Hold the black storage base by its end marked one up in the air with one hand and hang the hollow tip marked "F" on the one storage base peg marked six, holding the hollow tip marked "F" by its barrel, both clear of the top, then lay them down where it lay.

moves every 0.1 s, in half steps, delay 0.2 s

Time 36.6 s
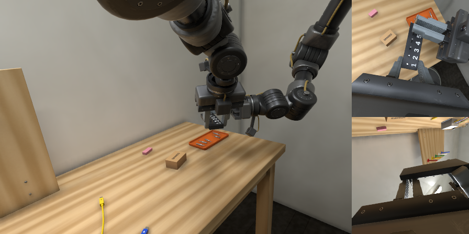C518 R520544405400500503497500400011e622514444 L524550383496586550600500509040e496475294

R549492513e530488524 L498504497501504502500
R556488525 L495518491501514502500
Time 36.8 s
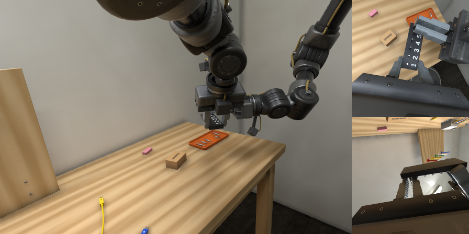C518 R523544405400500502498499400011e625513446 L524550383496586550600500509040e496475294

R557484534 L489540481500528500500
R555482535 L481564472500546500500
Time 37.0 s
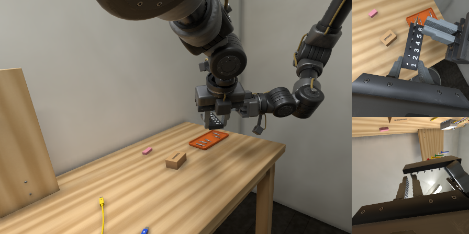C518 R527543406400500502498500400011e627513447 L524550383496586550600500508040e496475294

R545482529 L473580462500558500500
R530488519 L472588456502562499500
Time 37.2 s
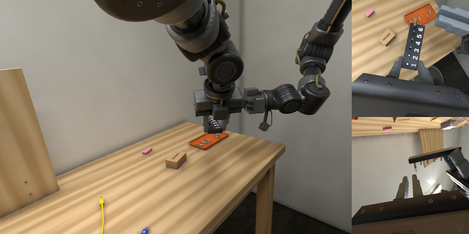C518 R533542410400500503497500400011e631511451 L523554382501586550600500499040e496476291

R516494511 L473590458502558499500
L477590465501548502500
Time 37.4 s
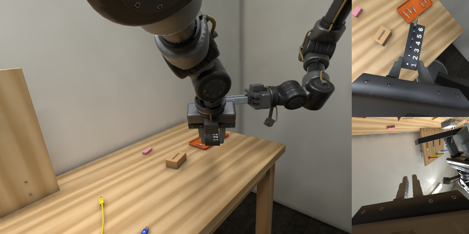C518 R538540413400500503497500400011e636508454 L521562378511587549598500479040e496477289

L483582475501532502500
L491570484500518500500
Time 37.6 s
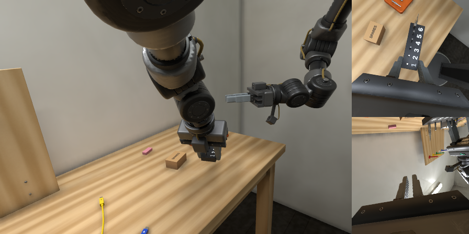C518 R540539414400500503497500400011e637507455 L518571373522586546591499458040e497479289

L495554491
L497538495501502502500
